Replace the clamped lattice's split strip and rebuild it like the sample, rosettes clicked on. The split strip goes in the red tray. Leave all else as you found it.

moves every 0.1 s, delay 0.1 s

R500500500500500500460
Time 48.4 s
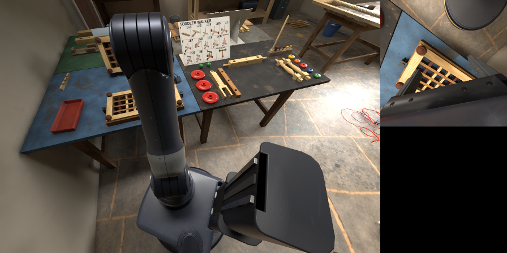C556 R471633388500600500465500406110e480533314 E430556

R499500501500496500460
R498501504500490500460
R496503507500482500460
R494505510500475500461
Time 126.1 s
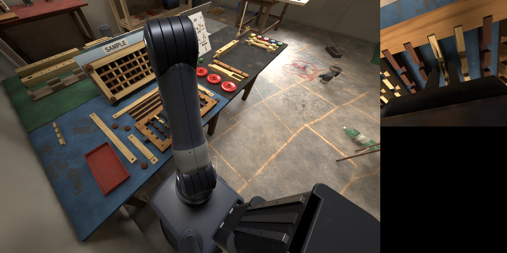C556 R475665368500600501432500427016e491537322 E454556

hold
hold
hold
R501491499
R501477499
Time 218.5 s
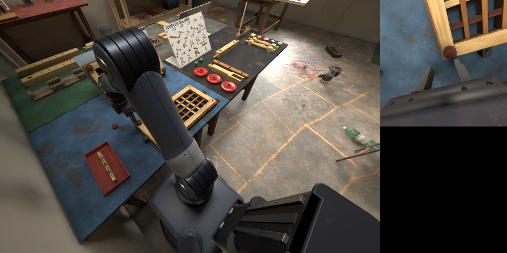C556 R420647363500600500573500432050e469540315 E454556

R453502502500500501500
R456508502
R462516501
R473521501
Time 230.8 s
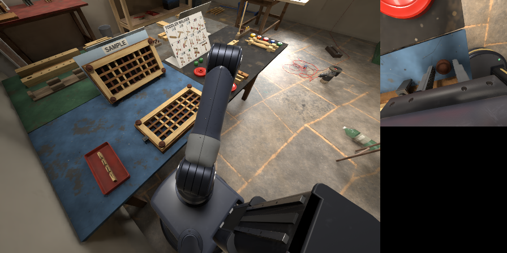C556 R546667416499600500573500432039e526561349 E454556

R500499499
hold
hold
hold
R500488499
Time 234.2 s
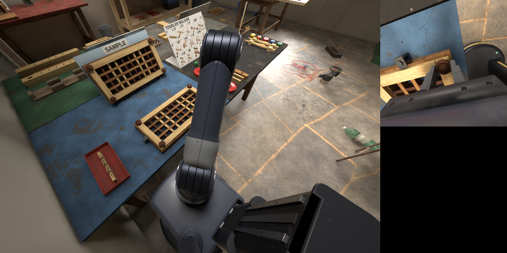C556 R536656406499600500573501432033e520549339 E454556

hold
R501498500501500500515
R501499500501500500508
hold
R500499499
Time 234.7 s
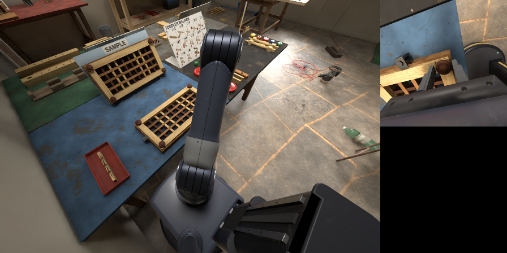C556 R537656406499600501573501432041e520548339 E454556

R499499499500500500509
hold
hold
hold
R500494500500500499516
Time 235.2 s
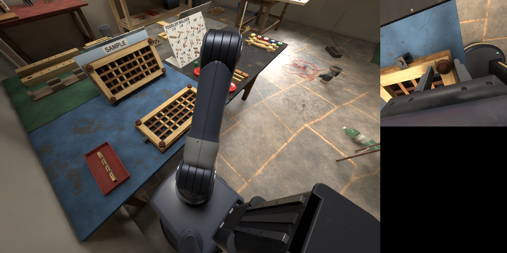C556 R536656405499600501573501432050e520548338 E454556

R500486500
R500475499500500500500
R500466499
R500462499
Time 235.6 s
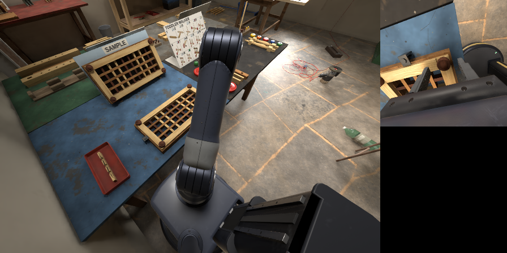C556 R537650405500600501573501432066e519546336 E454556

R500462500
R500468499
R500476500
R500486500
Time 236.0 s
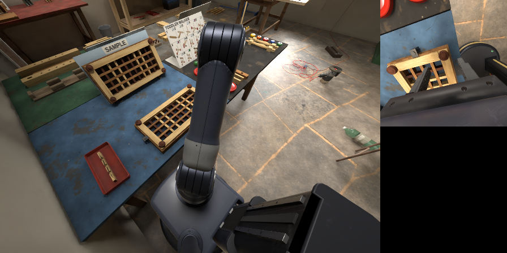C556 R537635405500600501573501432066e517542330 E454556

R499494500
hold
R500500499
hold
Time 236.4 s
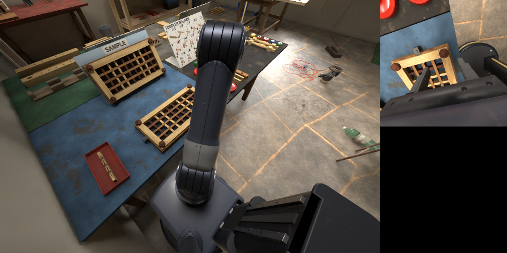C556 R536631406500600501573501432066e517541329 E454556

hold
hold
hold
R500500500
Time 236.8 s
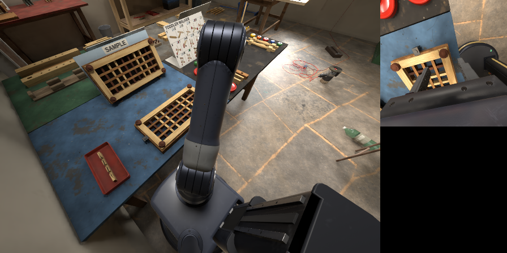C556 R537631405499600501573501432066e517541329 E454556

hold
hold
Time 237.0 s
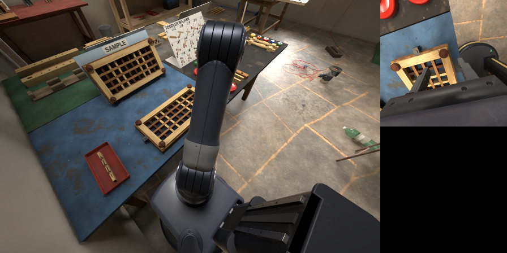C556 R537631406499600501573501432066e517541329 E454556

hold
hold
hold
hold
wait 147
done
